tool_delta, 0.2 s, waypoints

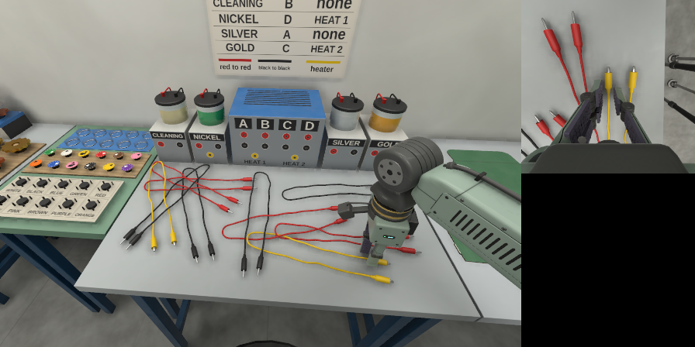R 240 474 273, 9 100 -3, -26 0 -97, 18. Base. Camera 1301, 0 66 75, 100 0 0

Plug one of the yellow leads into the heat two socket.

R500501503500500500500 B500500500
